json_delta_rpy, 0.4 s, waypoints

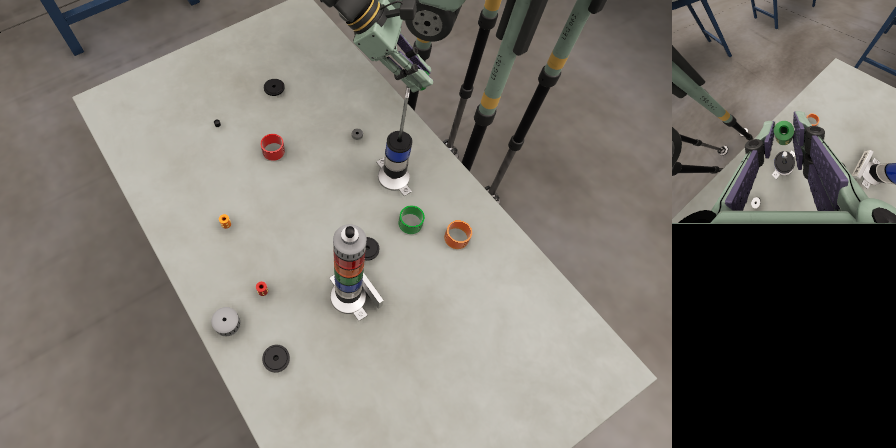R 420 190 369, -47 52 -71, 74 67 0, 23. Base. Camera 920 698 1117, -23 -39 -89, -84 54 -1

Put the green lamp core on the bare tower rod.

{"arm": {"position": {"x": 15.7, "y": -15.4, "z": -1.9}, "rotation": {"roll": 0.1, "pitch": 0.1, "yaw": 0.0}, "grip": 0.15}, "base": {"forward": -0.1, "left": 0.2, "turn_left": 0.0}}
